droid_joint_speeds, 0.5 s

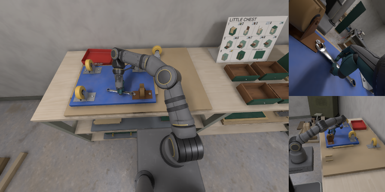R joints -4 60 53 61 -8 102 -122, 382 271 52, -11 1 -99, -98 14 12, 4, tips 16 26 91, 15 47 92, 5 37 53. Torso joints 413. Base. Camera 9 156 591, 54 -3 -84, -5 -100 0

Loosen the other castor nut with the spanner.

[0.08, -0.06, 0.01, 0.13, 0.01, -0.05, -0.02, 1.00, -0.001, 0.003, -0.002, 0.000, 0.000, 0.000, 0.000, 0.000, 0.000, 0.000, 0.000, 0.000, 0.000]
